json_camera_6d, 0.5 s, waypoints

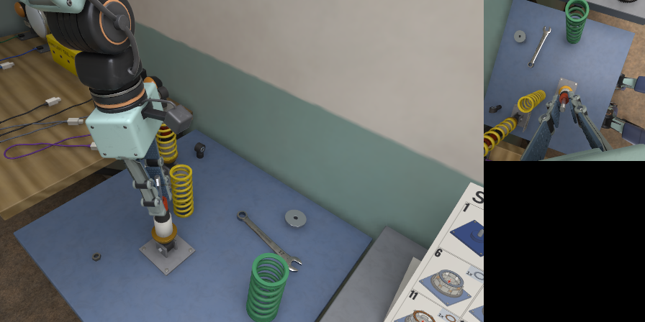R -135 59 553, 10 75 65, -13 66 -74, 20. Base. Camera 569, 6 -74 -66
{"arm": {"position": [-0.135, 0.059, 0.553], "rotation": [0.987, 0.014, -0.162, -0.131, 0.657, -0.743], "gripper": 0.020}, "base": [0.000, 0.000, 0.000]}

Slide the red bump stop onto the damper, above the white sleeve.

{"arm": {"position": [-0.134, 0.061, 0.555], "rotation": [0.987, 0.014, -0.162, -0.131, 0.657, -0.742], "gripper": 0.014}, "base": [0.000, 0.000, 0.000]}
